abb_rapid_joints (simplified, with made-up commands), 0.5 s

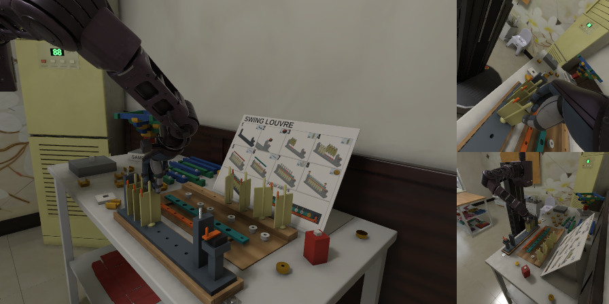R joints 75 81 -114 96 132 -51 -106, 331 -328 904, 1 3 -100, -3 100 3, 13, tips 13 26 105, 20 52 105, 5 52 105, -8 33 55, -18 33 50. Torso joints 762. Base. Camera 34 -905 1143, 66 71 -23, 74 -68 2
MoveAbsJ [75.1,80.8,-113.5,95.5,132.3,-51.2,-106.0], v10, fine, tool0;
g_MoveTo 13.0;
Set_thumb [12.8,26.2,104.9];
Set_index [19.9,51.8,104.8];
Set_middle [4.7,51.9,105.3];
Set_ring [-7.9,33.4,55.3];
Set_little [-17.5,33.1,50.1];
Set_torso [762.1];
Set_base [0.0,0.0,0.0];

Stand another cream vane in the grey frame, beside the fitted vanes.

MoveAbsJ [78.2,84.2,-110.5,100.2,125.9,-36.0,-72.2], v150, fine, tool0;
Set_thumb [12.1,25.8,104.9];
Set_index [19.9,51.7,104.8];
Set_middle [4.2,51.9,105.4];
Set_little [-17.4,33.1,50.3];
Set_base [0.0,0.1,0.0];
